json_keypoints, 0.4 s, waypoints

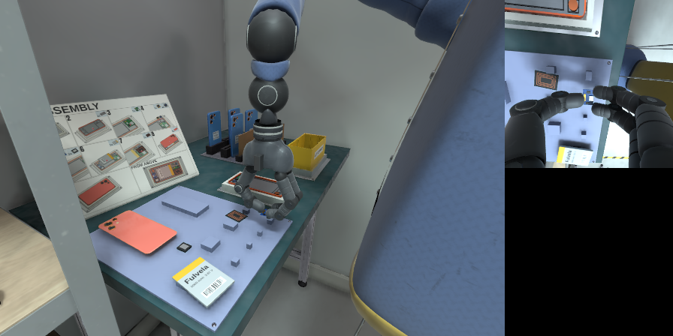R 402 33 47, -3 1 -100, -97 -25 2, 11, tips 0 -18 159, 15 15 160, -15 15 160. Camera 96 413 366, 63 -67 -39, -73 -68 1
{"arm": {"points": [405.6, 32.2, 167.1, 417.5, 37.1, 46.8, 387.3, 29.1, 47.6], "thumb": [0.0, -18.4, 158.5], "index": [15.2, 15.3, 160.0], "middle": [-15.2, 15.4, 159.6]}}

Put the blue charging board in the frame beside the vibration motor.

{"arm": {"points": [446.0, -61.8, 167.5, 453.0, -59.2, 47.3, 433.6, -64.1, 47.8], "thumb": [0.0, -15.2, 156.6], "index": [15.2, 12.6, 158.8], "middle": [-15.2, 13.1, 158.4]}}
